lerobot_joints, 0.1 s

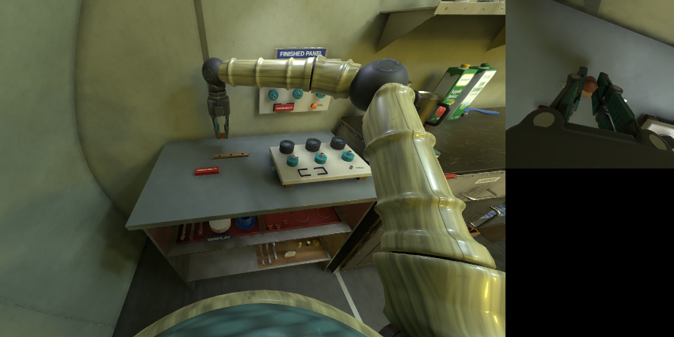R joints 115 20 75 83 -66 -87 59, 803 28 86, 0 1 -100, 1 -100 -1, 20. Torso joints 399. Base. Head -8 40. Camera 134 -12 437, 76 -11 -64, -14 -99 0
{"j1.pos": 114.6, "j2.pos": 20.4, "j3.pos": 75.0, "j4.pos": 83.3, "j5.pos": -66.5, "j6.pos": -86.7, "j7.pos": 58.9, "grip.pos": 18, "t1.pos": 398.9, "forward.pos": 0.0, "left.pos": 0.0, "turn_left.pos": 0.0, "pan.pos": -7.9, "tilt.pos": 40.1}

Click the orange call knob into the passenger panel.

{"j1.pos": 115.7, "j2.pos": 22.5, "j3.pos": 75.2, "j4.pos": 84.4, "j5.pos": -65.9, "j6.pos": -88.0, "j7.pos": 58.0, "grip.pos": 9, "t1.pos": 398.6, "forward.pos": 0.0, "left.pos": 0.0, "turn_left.pos": 0.0, "pan.pos": -8.0, "tilt.pos": 40.1}
